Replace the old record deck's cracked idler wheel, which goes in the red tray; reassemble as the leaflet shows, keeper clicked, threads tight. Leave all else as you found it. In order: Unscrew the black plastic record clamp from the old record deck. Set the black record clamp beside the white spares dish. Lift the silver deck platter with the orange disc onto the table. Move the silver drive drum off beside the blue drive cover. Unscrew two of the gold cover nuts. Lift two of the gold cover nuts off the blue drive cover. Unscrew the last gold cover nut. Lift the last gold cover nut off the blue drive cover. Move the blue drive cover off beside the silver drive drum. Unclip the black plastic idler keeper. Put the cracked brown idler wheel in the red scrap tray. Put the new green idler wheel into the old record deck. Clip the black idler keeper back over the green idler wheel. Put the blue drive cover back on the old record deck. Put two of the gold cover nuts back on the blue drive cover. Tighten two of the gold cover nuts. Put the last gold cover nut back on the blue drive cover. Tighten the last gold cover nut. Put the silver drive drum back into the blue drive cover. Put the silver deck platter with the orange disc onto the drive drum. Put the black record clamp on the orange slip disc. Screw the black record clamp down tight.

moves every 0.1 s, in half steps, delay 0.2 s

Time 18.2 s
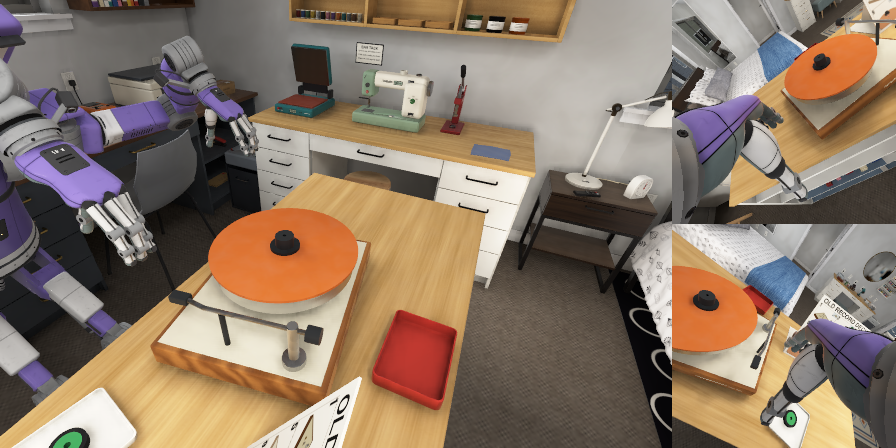C535 R426577348500600500592500461096t515488623i521606624m504606625r487607622e351559311 L438586454500600500408500539096t515512623i521394624m504394625r487393622e383583514

hold
R500494500 L500494500
R498480499e499482502 L500480500e514504486
R497466501e497468503 L500466500e519500480
R500466500e497466503 L500468500e516494481
R502480501e499478504 L500478500e516500483
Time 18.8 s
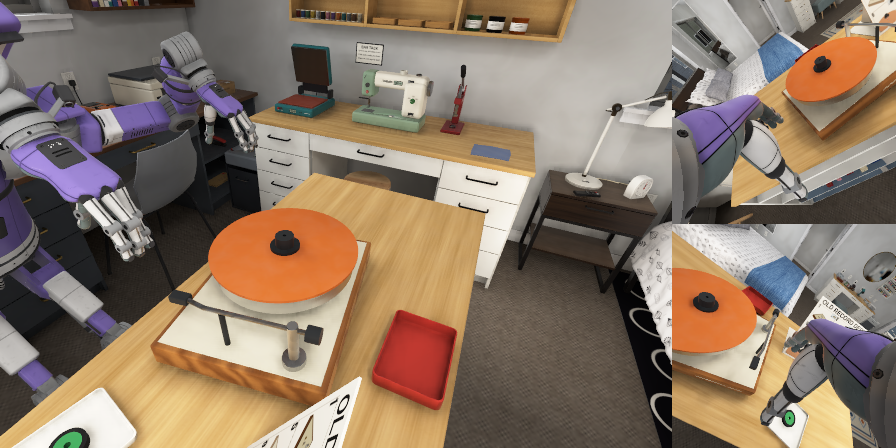C535 R426573348500600500592500461096t515488623i521606624m504606625r487607622e351555312 L438581454500600500408500539096t515512623i521394624m504394625r487393622e386583511

L500494500e512508487
R502500501
L500500500
hold
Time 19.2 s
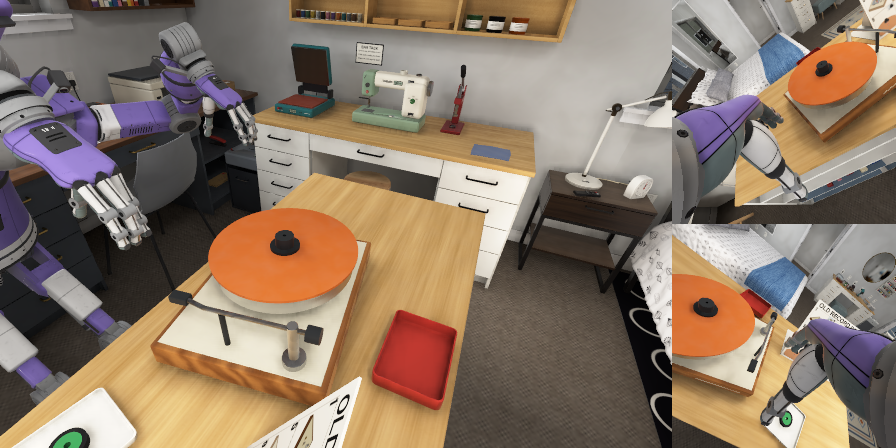C535 R426571348500600500592500461096t515488623i521606624m504606625r487607622e350552312 L438579454500600500408500539096t515512623i521394624m504394625r487393622e388583509

hold
B501501500
B504504501
R500500500 B508509503
B513514506
B518519508
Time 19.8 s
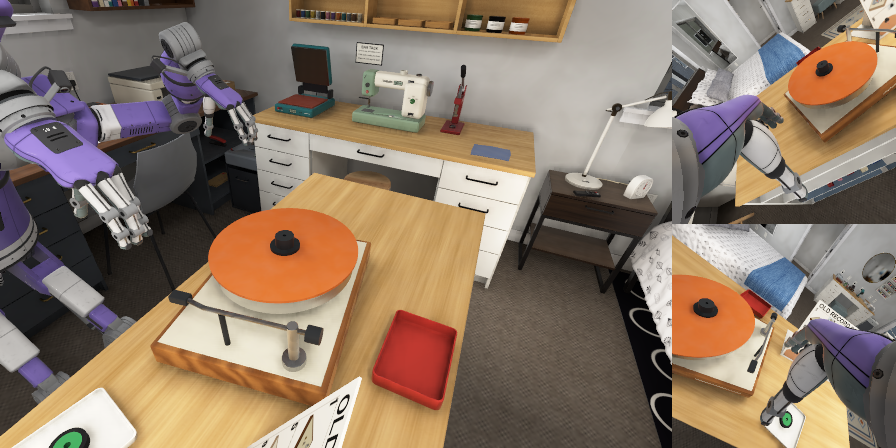C535 R427570349500600500592500461096t515488623i521606624m504606625r487607622e353552313 L438579455500600500408500539096t515512623i521394624m504394625r487393622e390583510

B522524509
B525528510
B528531511
B531534512
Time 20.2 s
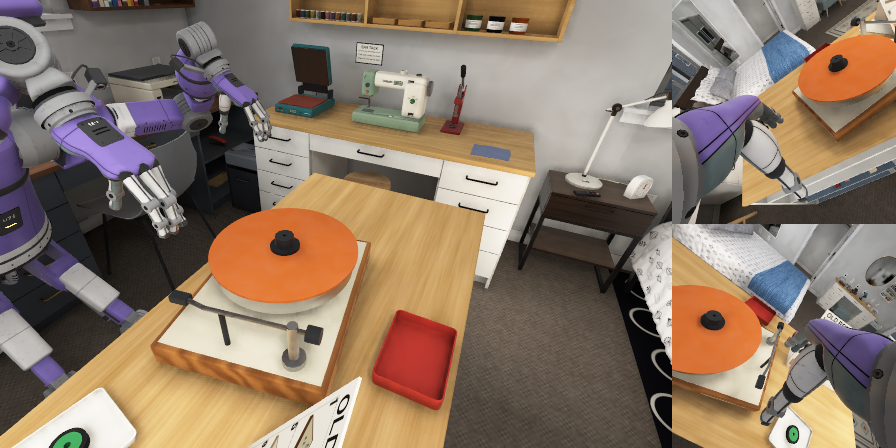C535 R440571357500600500593500464096t515488623i521606624m504606625r487607622e368552321 L449579463500600500407500536096t515512623i521394624m504394625r487393622e400583518

B533536513
B533537514
B534537514
B534538514
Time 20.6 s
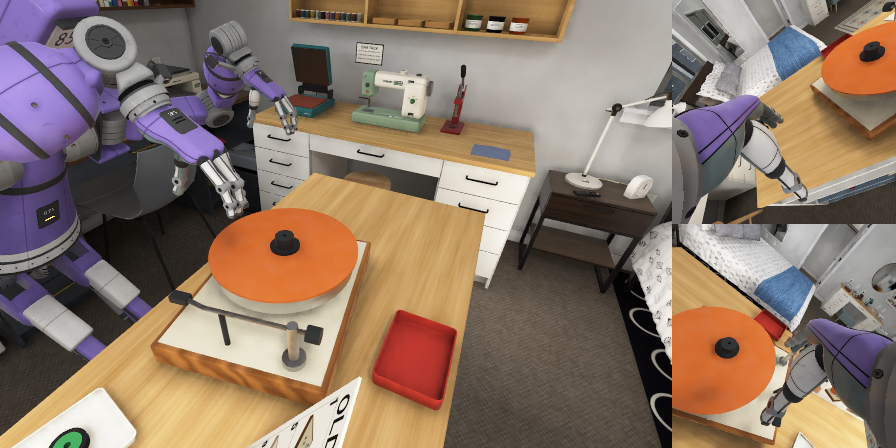C535 R460571371500600500594500467096t515488623i521606624m504606625r487607622e390552332 L465579478500600500406500533096t515512623i521394624m504394625r487393622e414583531

B533536513
B531534513
B529531512
B526528511
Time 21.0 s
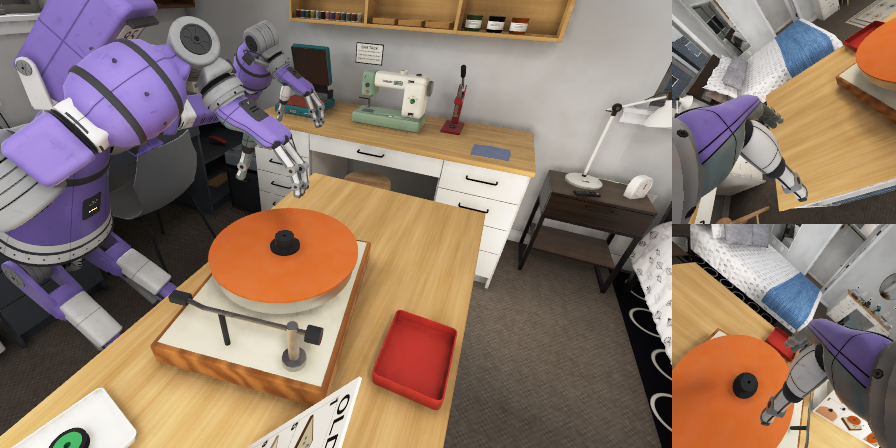C535 R481571387500600500596500471096t515488623i521606624m504606625r487607622e412552345 L482579494500600500404500529096t515512623i521394624m504394625r487393622e429583545

B522524509
B518520507
B514516506
B509510504
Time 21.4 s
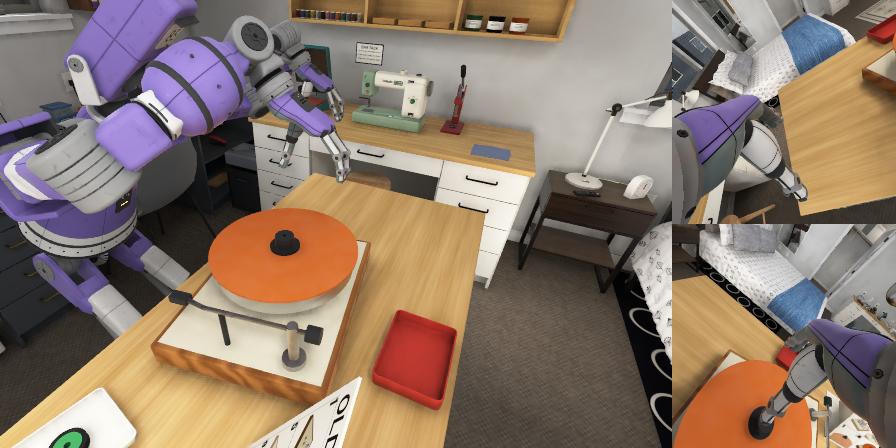C535 R497571399500600500597500474096t515488623i521606624m504606625r487607622e428552354 L494579506500600500403500526096t515512623i521394624m504394625r487393622e438583554

B505505502
hold
hold
hold
